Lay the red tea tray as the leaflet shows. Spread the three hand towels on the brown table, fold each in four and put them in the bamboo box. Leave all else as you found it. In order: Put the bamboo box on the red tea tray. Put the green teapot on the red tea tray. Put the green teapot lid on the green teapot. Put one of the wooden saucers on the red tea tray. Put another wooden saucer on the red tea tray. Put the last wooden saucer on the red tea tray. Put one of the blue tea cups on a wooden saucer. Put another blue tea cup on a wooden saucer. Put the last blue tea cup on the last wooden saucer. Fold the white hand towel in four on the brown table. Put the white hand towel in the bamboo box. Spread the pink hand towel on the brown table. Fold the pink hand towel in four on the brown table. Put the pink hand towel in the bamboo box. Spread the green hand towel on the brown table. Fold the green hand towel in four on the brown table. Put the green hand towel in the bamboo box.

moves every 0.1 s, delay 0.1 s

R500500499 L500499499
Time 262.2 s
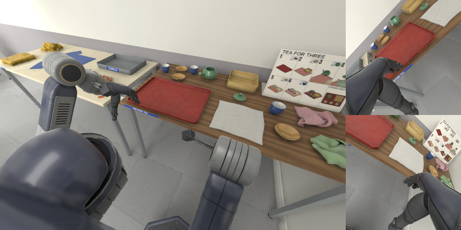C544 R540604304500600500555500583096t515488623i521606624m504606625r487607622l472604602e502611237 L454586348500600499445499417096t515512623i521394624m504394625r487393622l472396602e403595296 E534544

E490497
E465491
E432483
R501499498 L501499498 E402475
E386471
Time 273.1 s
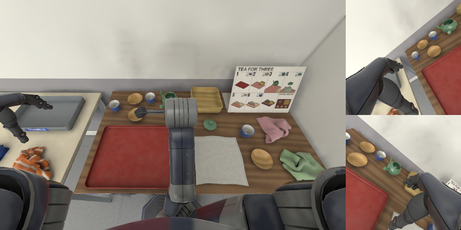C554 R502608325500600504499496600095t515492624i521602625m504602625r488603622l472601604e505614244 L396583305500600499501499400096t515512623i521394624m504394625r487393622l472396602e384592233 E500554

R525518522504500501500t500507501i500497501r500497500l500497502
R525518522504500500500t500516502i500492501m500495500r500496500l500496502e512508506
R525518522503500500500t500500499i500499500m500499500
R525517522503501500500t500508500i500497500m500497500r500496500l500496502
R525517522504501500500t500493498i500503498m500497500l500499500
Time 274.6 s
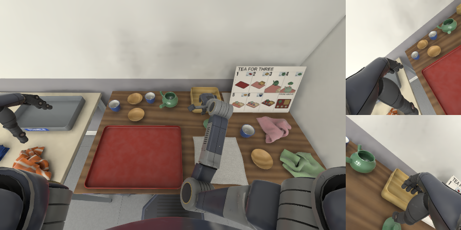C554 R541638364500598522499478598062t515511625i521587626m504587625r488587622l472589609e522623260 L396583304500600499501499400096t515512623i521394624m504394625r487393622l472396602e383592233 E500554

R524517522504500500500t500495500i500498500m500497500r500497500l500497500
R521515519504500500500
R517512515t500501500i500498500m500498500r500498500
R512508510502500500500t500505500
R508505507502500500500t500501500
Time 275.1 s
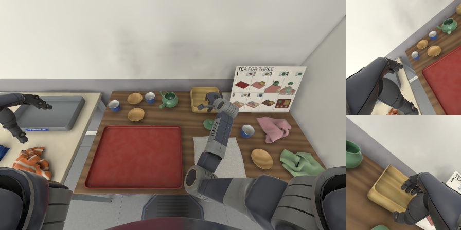C554 R553648376500596528499472596057t515511624i521583626m504583625r488583622l473585609e526622269 L396583304500600499501499400096t515512623i521394624m504394625r487393622l472396602e383592233 E500554

R505503503
Rt500498500
hold
R500499499
Rr500499500l500499500
R501503501
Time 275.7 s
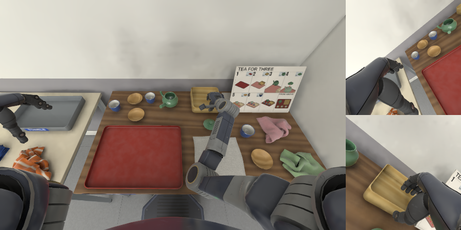C554 R556650379500596529499471596055t515512624i521582626m504582625r488583622l473585609e527622271 L396583304501600499501499400096t515512623i521394624m504394625r487393622l472396602e383592233 E500554

R502508503t500501500r500498500l500498500
R502513505t500506500i500497500m500498500l500499500
R502517507t500503500m500497500r500498500l500498500
R503520507t500509499i500495499
R503523506501501500500t500501500i500497500m500497500r500497500l500497500e501498505
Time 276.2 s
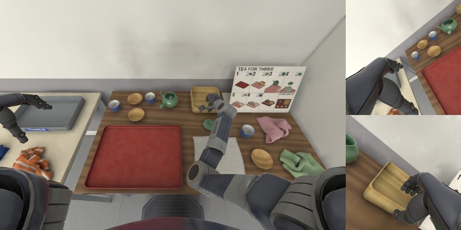C554 R556655382500596529499471596049t515516624i521580626m504580625r488581622l473582609e528622272 L396583304501600499501499400096t515512623i521394624m504394625r487393622l472396602e383592233 E500554

R502525505t500505500i500497500r500497500l500497500
R501524503t501512498i500493499m500495499r500496500l500496500
R501521501500500500500t500502500i500498500m500499500l500498500
R501517501t500507499i500495500m500497500r500498500l500498500
R501512500t499493501i500502500m500499500
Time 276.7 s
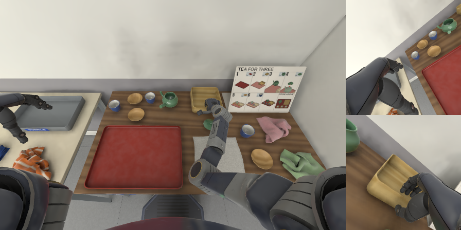C554 R557669385500596530500470596034t516525624i521573625m504576625r488576622l472578609e530622273 L396583304500600499501499400096t515512623i521394624m504394625r487393622l472396602e383592233 E500554

R501508499i500501500m500499500
R501504499
hold
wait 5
R501499498
hold
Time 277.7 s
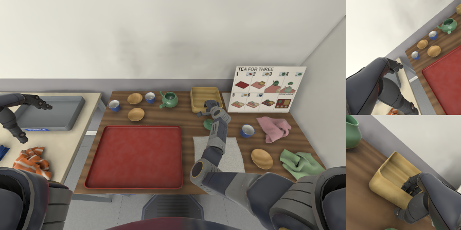C554 R557672385500595530500470595040t515519624i521574625m504575625r488575622l472577609e531623274 L396583304501600499501499400096t515512623i521394624m504394625r487393622l472396602e383592233 E500554

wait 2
Rt500505500i500496500m500495500r500495500l500495500
hold
Ri500496500m500495500r500495500l500495500
Rt500504500i500496500m500495500r500495500l500495500
Rt500504500i500496500m500495500r500495500l500495500
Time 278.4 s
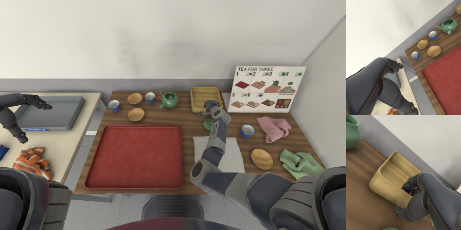C554 R557672385500595530500470595031t515524624i521570625m504570625r488570622l472572609e531623273 L396583304500600499501499400096t515512623i521394624m504394625r487393622l472396602e383592233 E500554

Ri500496500m500495500r500495500l500495500
Rt500504500i500496500m500495500r500495500l500495500
Rt500504500i500496500m500495500r500495500l500495500
Rt500504500i500495500m500495500r500495500l500495500
Rt500504500i500495500m500495500r500495500l500494500
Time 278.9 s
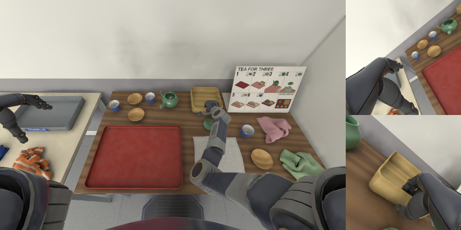C554 R557672385500595530500470595020t515529624i521565625m504563625r488563622l472565609e531623273 L396583304500600499501499400096t515512623i521394624m504394625r487393622l472396602e383592233 E500554

Rt500504500i500495500m500495500r500495500l501499500
Rt500504500i500495500m500495500r500495500
Rt500504500i500495500m500495500r500495500
Rt500504500i500495500m500495500r500494500l500501500
Rt500505500i500495500m500496500
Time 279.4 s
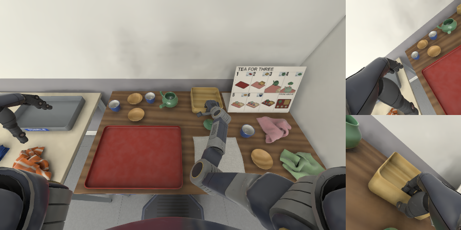C554 R557672385500595530500470595005t515535624i521556625m504555626r488555622l473562609e531623273 L396583304500600499501499400096t515512623i521394624m504394625r487393622l472396602e383592233 E500554

Rt500507498i500497499m500498499r500498499l500499500
Rt502522490i499490495m500494496r500495498
Rt505536480i499482490m500490493r501493497l500498499
Rt506539477i499480489m501488493r501493497l500497499
Rt505537479i499478489r501493497
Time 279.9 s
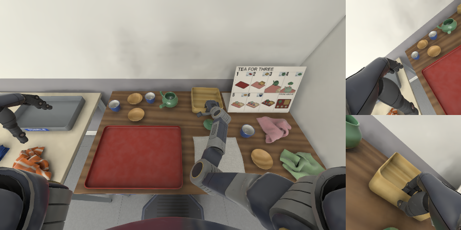C554 R557672385500596530500470596000t515539624i520553625m504553625r487553622l473561609e531623273 L396583304501600499501499400096t515512623i521394624m504394625r487393622l472396602e383592233 E500554

Ri500476488l500499500
Rr501496498
Rm499488494
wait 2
R500496499
R500492499
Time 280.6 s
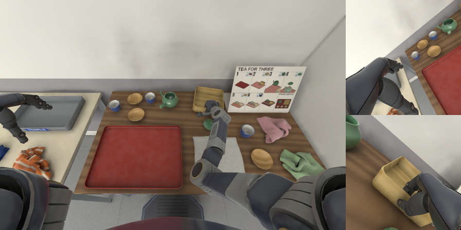C554 R557672385500596530500470596000t517541623i521554625m506552625r488550621l473559609e531623273 L396583304500600499501499400096t515512623i521394624m504394625r487393622l472396602e383592233 E500554

R500488499
R499485498
R498483497t502535479r500497499l500499500
R497482495500499500500
R496483493501497500500
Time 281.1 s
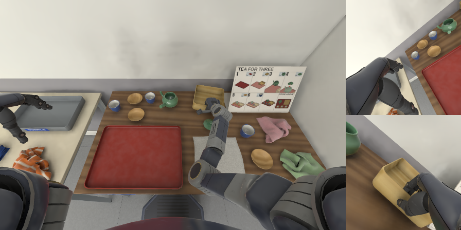C554 R556666384500596529500471596000t517541623i521554625m506552625r488550621l473558609e529622273 L396583304500600499501499400096t515512623i521394624m504394625r487393622l472396602e383592233 E500554

R495484491501495500500
R494485489500494500500t502535480r501496498l500499500
R494486489500494500500e499502494
R493487488501495500500
R493487488501495501500
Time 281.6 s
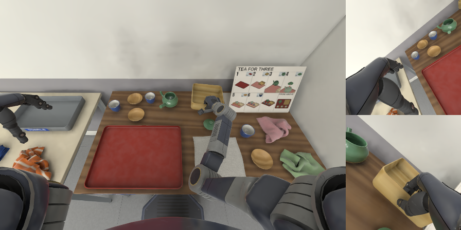C554 R552657379497596529491470595000t517541623i521554625m506552625r488550621l473557609e529624269 L396583304500600499501499400096t515512623i521394624m504394625r487393622l472396602e383592233 E500554

R494488489500495501500
R496490491500496500500
R497493494500497500500t501534480i498475487
R498495496
R500497497501499500500
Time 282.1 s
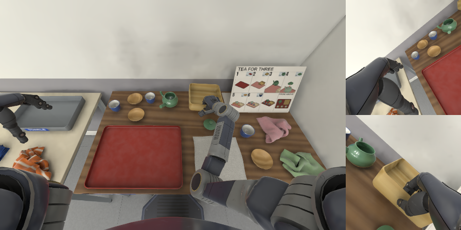C554 R549652375495596529484471594000t517541623i521554625m506552625r488549621l473557609e530625266 L396583304500600499501499400096t515512623i521394624m504394625r487393622l472396602e383592233 E500554

hold
R501499499
hold
hold
R500499493
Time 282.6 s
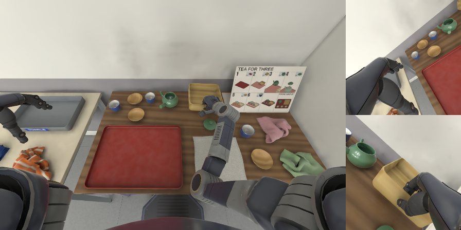C554 R549652374495596529484470594000t517541623i521554625m506552625r488549621l473557609e530626265 L396583304500600499501499400096t515512623i521394624m504394625r487393622l472396602e383592233 E500554

R499499487
R498499480501499500500t500534480
R497498475
R497499470
R496499468501499500500
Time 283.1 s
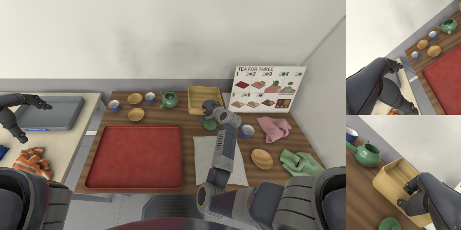C554 R547652365495595530483470594000t517541623i521554625m506552625r488549621l473557609e535629256 L396583304501600499501499400096t515512623i521394624m504394625r487393622l472396602e383592233 E500554

R496499467
R496498467501499501500
R496497467501499501500
R496498467501499500500
R495499467501499500500
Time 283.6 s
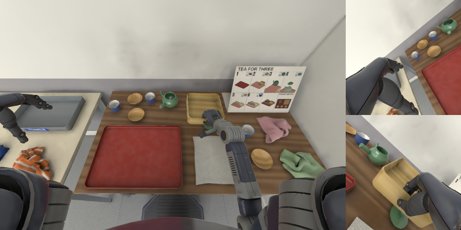C554 R545651348494595531481469593000t517541623i521554625m506552625r488549621l473557609e564631236 L396583305501600499501499400096t515512623i521394624m504394625r487393622l472396602e383592233 E500554

R494499467501499501500
R492499469501498501500t499534481
R491500470e520485480
R489500472e514487482
R487500475501499500500e507489483
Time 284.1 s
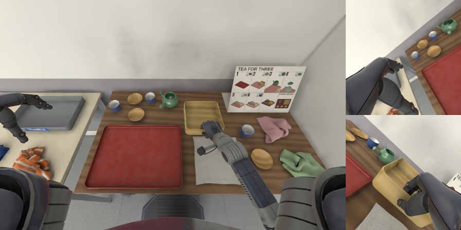C554 R540651331493595532479468592000t517541623i521554625m506552625r488549621l473557609e583622222 L396583305501600499501499400096t515512623i521394624m504394625r487393622l472396602e383592233 E500554

R484500477
R482500478
R479500480
R477501483
R475501485
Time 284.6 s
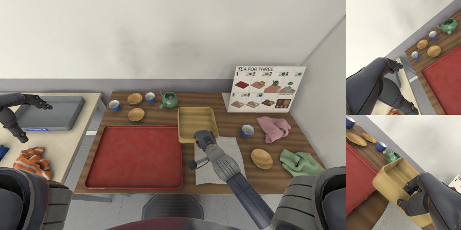C554 R530651320493594532479467592000t517541623i521554625m506552625r488550621l473557609e583618214 L396583305500600499501499400096t515512623i521394624m504394625r487393622l472396602e383592233 E500554

R473501486
R471502488
R470502489e494507510
R470502489e495508513
R470502489500499500500
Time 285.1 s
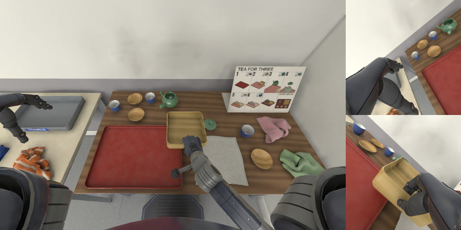C554 R514653313493594532479467592000t517541623i521554625m506552625r488550621l473557609e579621215 L396583305500600499501499400096t515512623i521394624m504394625r487393622l472396602e383592233 E500554

R470502489
R470502489
R470502489
R470502489t498534481m499488493
R470502489
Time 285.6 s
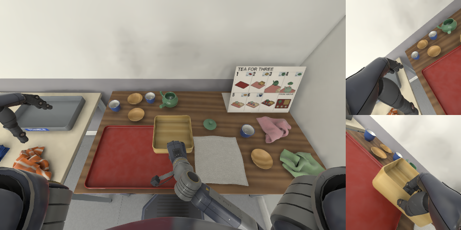C554 R498654307493595532478467592000t517541623i521554625m505552625r488550621l473557609e574626224 L396583305500600499501499400096t515512623i521394624m504394625r487393622l472396602e383592233 E500554

R470502489
R473504490i498475486m504490494
R477507491
R485512493
R494515496m499488493
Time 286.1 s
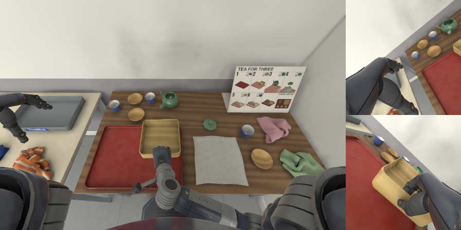C554 R483657303493594532478467592000t516540623i521554625m507552625r488550621l473557609e567630235 L396583305501600499501499400096t515512623i521394624m504394625r487393622l472396602e384592233 E500554

R499514498
R501510499
hold
R501501500
hold
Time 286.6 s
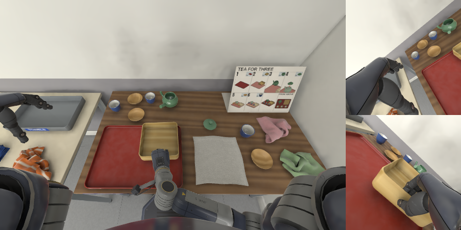C554 R482663302493595532478467592000t516541623i521554625m503551625r488550621l473557609e566630236 L396583305500600499501499400096t515512623i521394624m504394625r487393622l472396602e383592233 E500554

R501499499
hold
R501501499
R501502499
R501503500501501501500t498533481i498475486
R501504500
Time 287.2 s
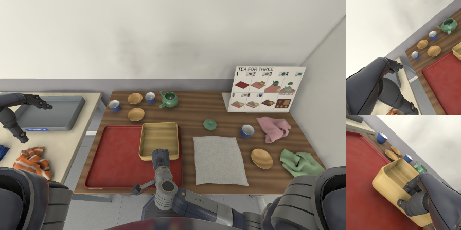C554 R482664302493595532478467592000t516541623i521554625m503551625r488550621l473557609e566630236 L396583305501600499501499400096t515512623i521394624m504394625r487393622l472396602e383592233 E500554

R501504499
R501503499
R500503500500500501500
R500503500
R501503499
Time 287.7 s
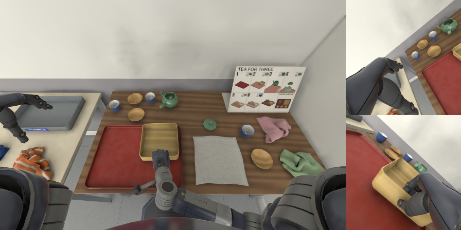C554 R482666302492594532479467592000t515540623i521554625m503551625r488550621l473557609e566630235 L396583305501600499501499400096t515512623i521394624m504394625r487393622l472396602e383592233 E500554

R501503499
R501503499
R501503500
R501503499
R501503499
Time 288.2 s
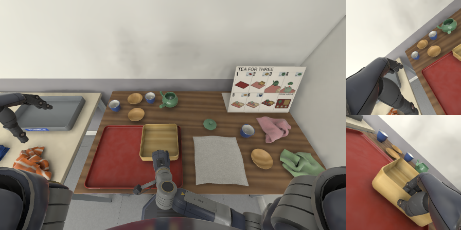C554 R482668303492595532479467592000t515540623i521554625m503551625r488550621l473557609e566630235 L396583305500600499501499400096t515512623i521394624m504394625r487393622l472396602e383592233 E500554

R500503499
R501503499
R501503499
R501504499
R501503499
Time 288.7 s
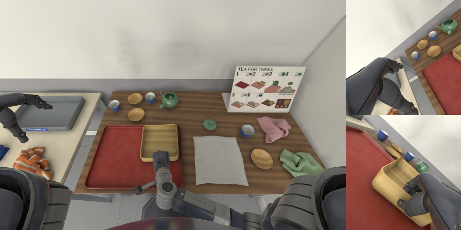C554 R482671303492594532479467592000t515540623i521554625m503551625r488550621l473557609e566630235 L396583305500600499501499400096t515512623i521394624m504394625r487393622l472396602e383592233 E500554

R501503499
hold
R501499499
Rt497533482
hold
hold
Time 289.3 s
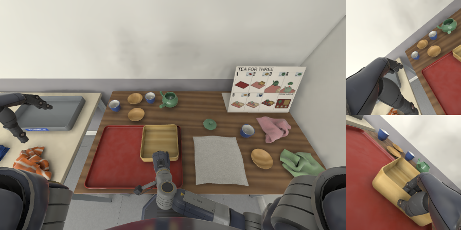C554 R482671303492594532479467592000t515540623i521554625m503551625r488550621l473557609e566630235 L396583305501600499501499400096t515512623i521394624m504394625r487393622l472396602e383592233 E500554

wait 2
Rt499529486i498477488m502489494r500496498
Rt498514494i499489495m501495497r500498499
Rt500499500i500501500m499500500r500501500
R501500499t500499500i500502500m499502500r500502500l500502500
Rt500498500i500503500m499503500r500503500l500504500
Rt499497500i500503500m500504500r500504500l500505500
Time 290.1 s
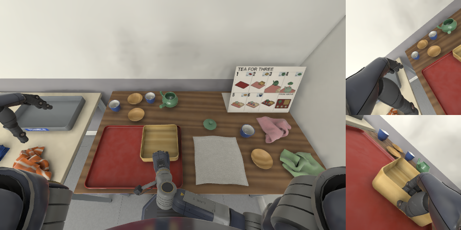C554 R482671303492594532479467592002t516538624i521556625m503553625r488551621l473558609e566630235 L396583305500600499501499400096t515512623i521394624m504394625r487393622l472396602e383592233 E500554

Rt499490500i500509500m500511500r501511500l500509500
Rt499483500i500515500m501514500r500515500l499514501
Rt500487500i500512500m501514500r500512500l500511501
Rr499511500
hold
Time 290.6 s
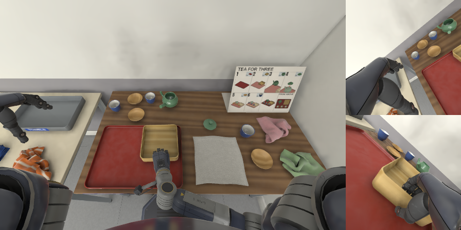C554 R482672303492594532479467592033t515522624i521571625m503569625r488567621l472573610e566630235 L396583305500600499501499400096t515512623i521394624m504394625r487393622l472396602e383592233 E500554

Rt500500501
hold
hold
hold
R501494498t500499500i500501500m500501500r500501500l500502500
R501487497t500496500i500504500m500504500r500503500l500504500
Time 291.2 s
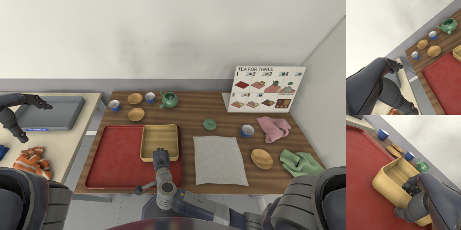C554 R482671303492594532479467592035t515522625i521572625m504572625r487573621l473574610e566630235 L396583305501600499501499400096t515512623i521394624m504394625r487393622l472396602e383592233 E500554

R501480496r500503500
R500475496r500503500l500503499
R501471497t500496500i500504500m500504500r500504500l500504499
R501470500i500503500
R502475507t500494500i500505500m500505500r500505500l500505500
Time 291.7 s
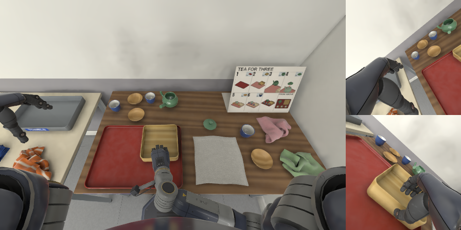C554 R482660301492594532479467592043t515518625i521576625m504576625r487577621l473579609e567630236 L396583305500600499501499400096t515512623i521394624m504394625r487393622l472396602e383592233 E500554

R503480515t500497500i500503500r500503500
R504484522t500494500i500506500m500506500r500506500l500505500
R505488527t500497500i500503500m500503500r500503500l500503500
R505491531t500494500i500506500m500506500r500506500l500503501
R506492532t500497500i500503500m501503500r500503500l500503500
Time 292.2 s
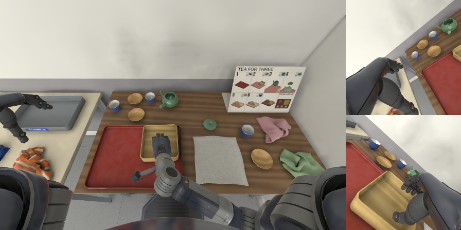C554 R483650312492594532479467592058t514510625i521583625m503584625r487584621l473586609e563631238 L396583305500600499501499400096t515512623i521394624m504394625r487393622l472396602e383592233 E500554

R505492532t501493500i500506500m501506500r500506500l500505499
R505492532t501496500
R505492531t500493500i500506500m500506500r500506500l499507497
R506492531
R506493533t500494500i500506500m500506500r500506500l500506498
